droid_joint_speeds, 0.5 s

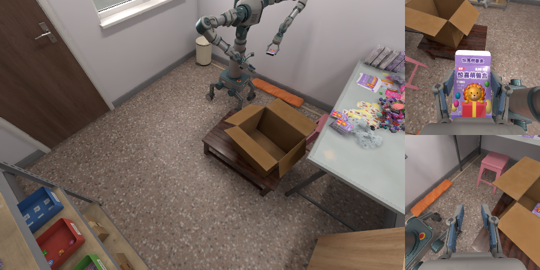R joints 61 107 -98 134 29 2 -144, 350 -350 809, 66 48 -57, 59 -81 0, 37. L joints 113 30 -137 132 -1 -13 -93, 346 -27 823, 8 -76 -64, -99 -12 2, 71. Torso joints 270. Base. Camera 799 -1582 1682, -36 43 -83, 78 63 -1

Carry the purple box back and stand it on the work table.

[0.00, 0.00, 0.00, 0.00, 0.00, 0.00, 0.00, 0.62, 0.00, 0.00, 0.00, 0.00, 0.00, 0.00, 0.00, 0.31, 0.000, 0.022, 0.000, 0.000]
